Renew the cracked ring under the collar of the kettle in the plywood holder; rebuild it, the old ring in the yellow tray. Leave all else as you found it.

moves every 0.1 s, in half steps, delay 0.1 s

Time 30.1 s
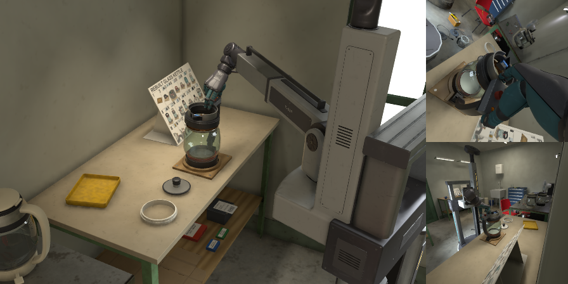C528 R505694705477596512455500411084t515496622i524596622m507595623r492528564l483531557e536647702

R533486543500506500500
R543496543500512500500t502533499
R553500529500522500500
R560502516498532500500m499486499
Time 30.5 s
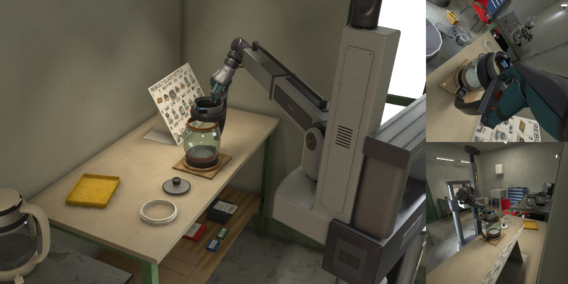C528 R514691714477596514449500414084t515497622i524597621m506596623r492528564l483531557e542644708

R564502509500536500500
R562502508500536500500
R562502508500536500500m499486500
R561502510500534500500i500486502
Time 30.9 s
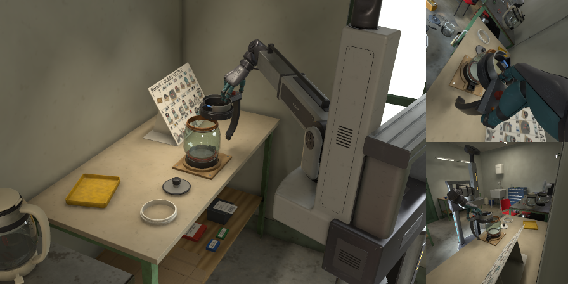C528 R528692716482597519427500432084t515497622i524597621m506596623r492528564l483531557e558645705

R561502510500534500500t501532499
R560502508500536500500
R562500508500536500500
R561500510500536500500
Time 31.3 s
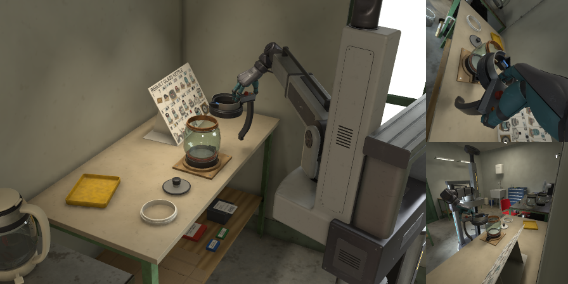C528 R542693718488597523411500454084t515497622i524596621m506596623r492528564l483531557e573646699

R559502510500534500500
R559504510500534500500t502532499
R555506509500536500500
R550512507500536500500
